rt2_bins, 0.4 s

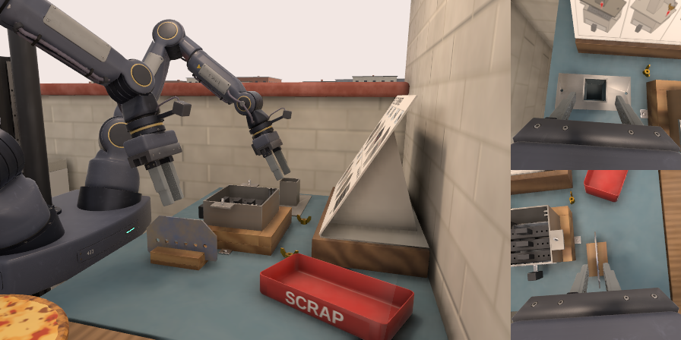R 375 -79 966, 34 0 -94, 0 -100 0, 27. L 492 352 934, 47 -2 -88, -3 -100 0, 74. Camera 719 -690 1154, -28 94 -20, 96 29 1

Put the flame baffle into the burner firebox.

0 132 126 114 128 128 128 193 128 128 128 128 128 128 84
